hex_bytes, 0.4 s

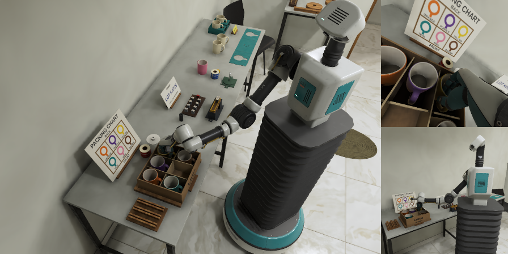R -107 1146 879, 5 100 -6, -84 7 54, 9, tips 17 33 126, 18 58 122, 4 55 119, -10 40 66, -21 39 60. Base. Camera 1227, 1 73 68, 100 -1 0

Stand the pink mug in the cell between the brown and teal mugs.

79E7EA54480C7ED708D027F97E37F883684582D812850847800800800800800800800800800
